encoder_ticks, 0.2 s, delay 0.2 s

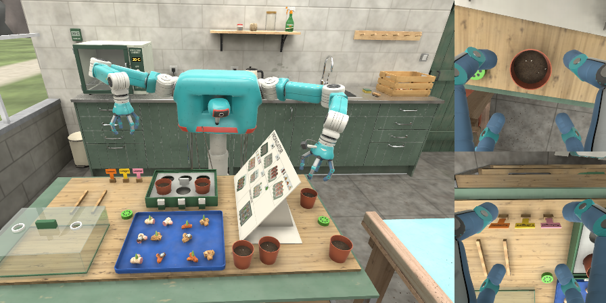R joints 72 101 -62 128 107 -87 -5, 326 -392 246, 0 -1 -100, 64 76 0, 80, tips 0 -46 123, 46 0 123, 0 46 123, -47 0 123. L joints 71 73 -70 79 -74 78 -101, 521 406 168, 6 -23 -97, -51 -84 17, 82, tips 0 47 123, 48 0 123, 0 -47 123, -47 0 123. Torso joints 540. Base. Camera 1414 94 692, -89 -3 -45, -4 100 2
2870,3200,1341,3504,3263,1056,1987,80,0,-46,123,46,0,123,0,46,123,-47,0,123,2852,2882,1250,2948,1208,2930,893,82,0,47,123,48,0,123,0,-47,123,-47,0,123,540,0,0,2048

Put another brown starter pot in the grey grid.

2870,3200,1342,3504,3263,1056,1987,80,0,-47,123,47,0,123,0,46,123,-46,0,123,2795,2857,1242,2932,1191,2867,871,82,0,48,123,48,0,123,0,-47,123,-48,0,123,540,0,0,2048
